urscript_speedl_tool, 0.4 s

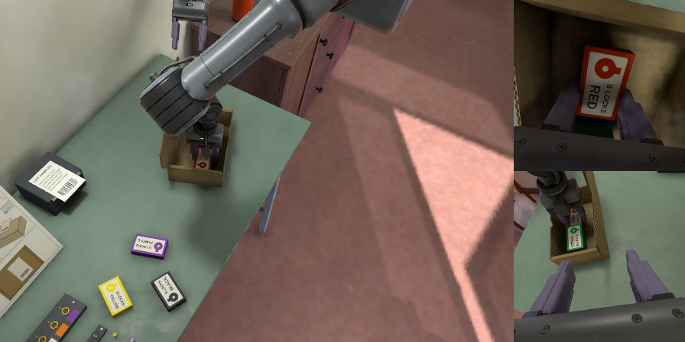R -107 839 1002, -3 67 -74, -99 7 10, 64. L -42 1026 758, 0 100 0, -100 0 9, 47. Base. Camera 1830, 9 82 57, 99 -11 0

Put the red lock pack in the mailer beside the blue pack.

speedl(in_tool([0.000, 0.000, 0.000, 0.00, 0.00, 0.00]), a=5) # right
rq_move(80) # right
speedl(in_tool([-0.001, -0.001, 0.006, 0.00, 0.00, 0.00]), a=5) # left
rq_move(98) # left
set_base([0.000, 0.000, 0.000])
